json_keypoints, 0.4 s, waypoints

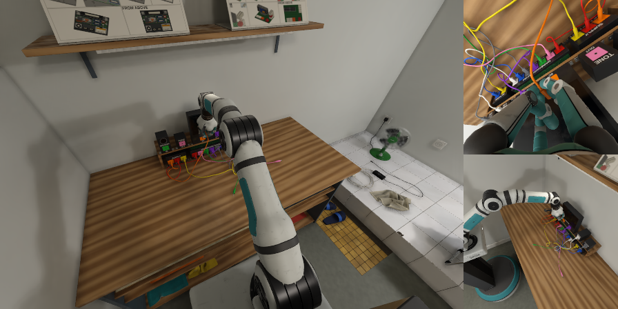R 829 -54 223, 30 0 -95, 95 0 30, 27, tips 0 28 99, 10 -3 149, 12 14 148, -11 14 148, -9 -3 148. Base. Camera 20 153 835, 67 -30 -68, -41 -91 0
{"arm": {"points": [793.0, -54.1, 337.0, 807.0, -53.7, 215.5, 851.7, -53.5, 229.7], "thumb": [0.0, 28.3, 99.0], "index": [10.3, -3.4, 148.6], "middle": [12.1, 14.1, 148.4], "ring": [-11.0, 13.7, 147.7], "little": [-8.7, -3.4, 147.9]}, "base": [0.0, 0.0, 0.000]}

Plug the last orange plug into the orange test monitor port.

{"arm": {"points": [796.0, -58.0, 337.7, 818.2, -56.6, 218.7, 848.8, -55.7, 228.8], "thumb": [0.0, 27.5, 98.7], "index": [4.9, -1.2, 145.9], "middle": [4.2, 9.3, 144.8], "ring": [-3.1, 9.3, 143.6], "little": [-1.8, 0.4, 143.9]}, "base": [0.0, -0.3, 0.000]}
